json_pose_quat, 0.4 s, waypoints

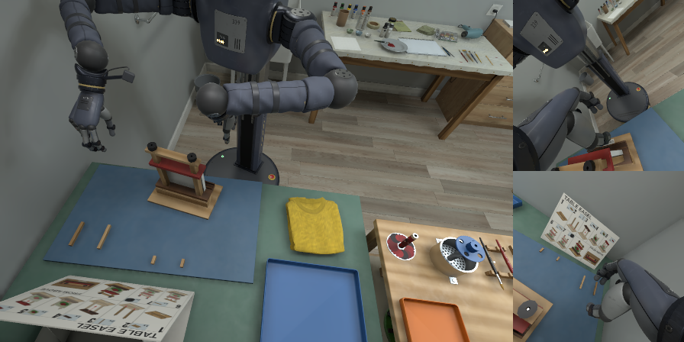R 628 -129 364, 0 0 -100, 97 25 0, 46, tips 15 16 124, 24 77 126, 6 77 125, -10 40 66, -21 39 59. L 430 167 366, 1 0 -100, 94 33 1, 46, tips 15 -16 125, 24 -77 125, 6 -78 125, -9 -40 66, -21 -39 59. Base. Camera 920 458 922, -57 -22 -80, -43 90 6
{"right": {"position": [0.628, -0.129, 0.364], "rotation": [0.000, -0.614, -0.789, 0.000], "gripper": 0.046, "thumb": [0.015, 0.016, 0.124], "index": [0.024, 0.077, 0.126], "middle": [0.006, 0.077, 0.125], "ring": [-0.010, 0.040, 0.066], "little": [-0.021, 0.039, 0.059]}, "left": {"position": [0.430, 0.167, 0.366], "rotation": [0.004, 0.578, 0.816, 0.001], "gripper": 0.046, "thumb": [0.015, -0.016, 0.125], "index": [0.024, -0.077, 0.125], "middle": [0.006, -0.078, 0.125], "ring": [-0.009, -0.040, 0.066], "little": [-0.021, -0.039, 0.059]}, "base": [0.000, 0.000, 0.000]}

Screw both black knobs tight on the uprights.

{"right": {"position": [0.629, -0.130, 0.362], "rotation": [-0.001, -0.614, -0.789, 0.000], "thumb": [0.016, 0.016, 0.124], "little": [-0.022, 0.039, 0.059]}, "left": {"position": [0.429, 0.167, 0.366], "rotation": [0.001, 0.579, 0.816, -0.001], "gripper": 0.047, "index": [0.025, -0.078, 0.125], "little": [-0.022, -0.039, 0.059]}}
